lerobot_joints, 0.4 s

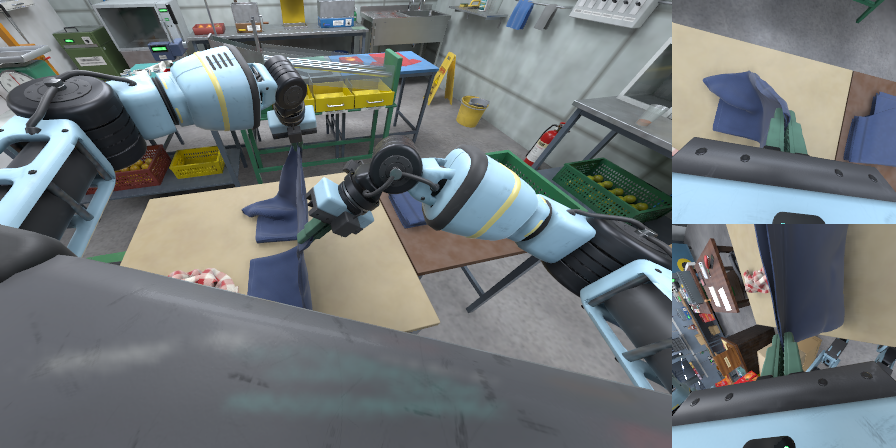R joints 81 13 -74 103 -85 65 58, 324 129 295, -24 64 -72, 35 -64 -69, 4. L joints 105 32 -100 73 76 -73 -111, 638 255 287, 41 13 -90, 41 -91 5, 3. Torso joints 516. Base. Camera 88 17 637, 63 14 -76, 22 -98 0
{"right_j1.pos": 81.3, "right_j2.pos": 13.3, "right_j3.pos": -74.0, "right_j4.pos": 103.3, "right_j5.pos": -84.8, "right_j6.pos": 65.4, "right_j7.pos": 58.0, "right_grip.pos": 3, "left_j1.pos": 105.4, "left_j2.pos": 32.2, "left_j3.pos": -100.1, "left_j4.pos": 73.5, "left_j5.pos": 75.8, "left_j6.pos": -73.3, "left_j7.pos": -110.9, "left_grip.pos": 3, "t1.pos": 516.1, "forward.pos": 0.0, "left.pos": 0.0, "turn_left.pos": 0.0}

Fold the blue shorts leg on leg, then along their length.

{"right_j1.pos": 76.9, "right_j2.pos": 19.1, "right_j3.pos": -75.1, "right_j4.pos": 102.9, "right_j5.pos": -83.9, "right_j6.pos": 65.8, "right_j7.pos": 49.4, "right_grip.pos": 5, "left_j1.pos": 100.6, "left_j2.pos": 24.2, "left_j3.pos": -100.8, "left_j4.pos": 65.2, "left_j5.pos": 73.0, "left_j6.pos": -69.3, "left_j7.pos": -109.1, "left_grip.pos": 0, "t1.pos": 516.1, "forward.pos": 0.0, "left.pos": 0.0, "turn_left.pos": 0.0}
